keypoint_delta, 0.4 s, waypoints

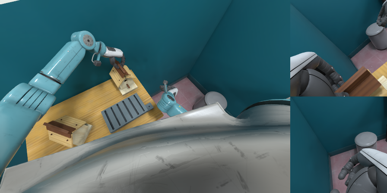R 132 571 351, -33 56 76, 93 35 15, 13, tips 17 27 106, 18 67 108, 6 44 74. L -150 464 426, 1 100 1, -82 1 -57, 7, tips 15 -35 124, 20 -56 125, 4 -57 125. Base. Camera 653, 0 90 44, 100 0 0

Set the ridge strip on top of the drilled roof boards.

Rt500500500i500499500m500500500 L498504501508500503497500493t501486495i500510496m500505498 B500500500
